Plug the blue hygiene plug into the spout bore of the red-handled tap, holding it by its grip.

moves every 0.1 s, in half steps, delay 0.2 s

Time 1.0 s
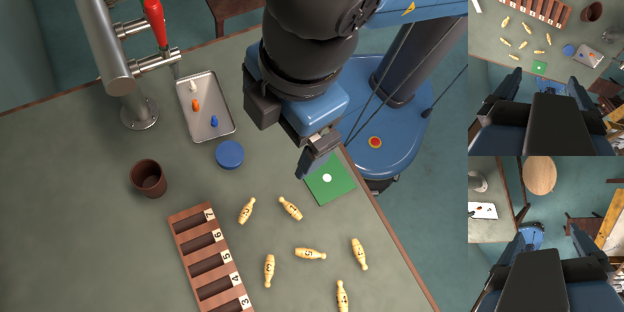C568 R431603438500600500448500585094e506568453 L507601297500600500448500585094e571567337

hold
R500504500 L500504500
R500516500e500518500 L500516500e500518500
R500532500e500536500 L501532501e500536500
R500544500e500544500 L500544500e500544500
R500552500e503546500 L499552499e501544501
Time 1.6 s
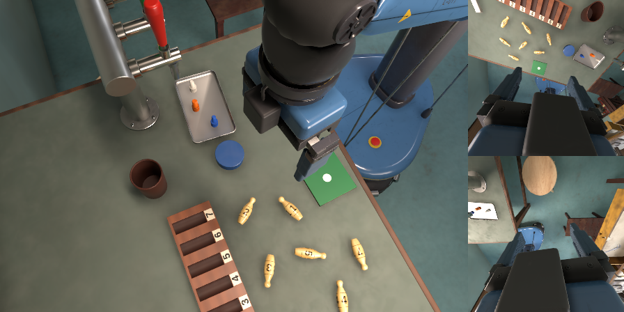C568 R431606438500600500448500585094e506570453 L507604297500600500448500585094e571569337

R500550500e503544500 L500550500e501544501
R500542500e500542500 L501542501e501542501
R503538500e500542500 L501538501e500542500
R503540500e500542500 L501538501e500542500
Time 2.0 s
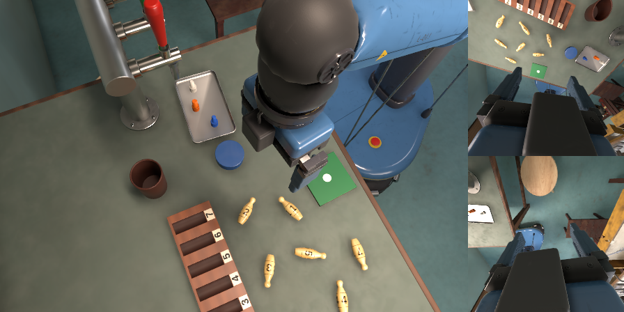C568 R431617438500600500448500585094e506580453 L507615297500600500448500585094e572579337

R500534500e500540500 L500534500e499540499
R500522500e497532500 L500524500e499532499
hold
hold
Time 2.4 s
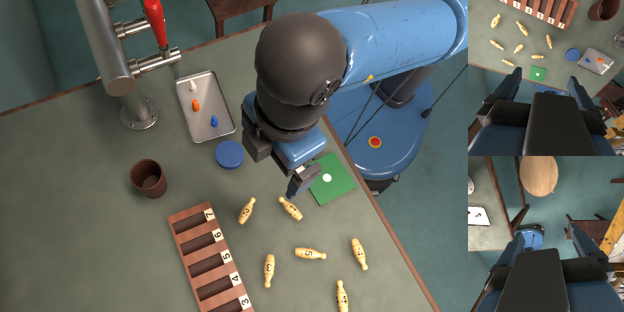C568 R431625438500600500448500585094e506589453 L507623297500600500448500585094e572588337

hold
L503500500
hold
L499504501499500501460
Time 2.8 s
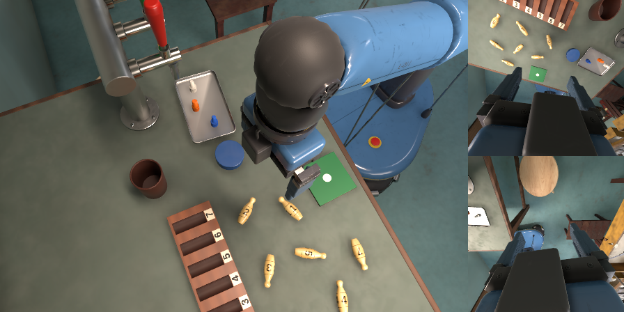C568 R431625438500600500448500585094e506591453 L507623297500600500448500585094e571590337

L490518507496500504460
L483534514491500508460
L476550521487500515500
L470560529483502522460
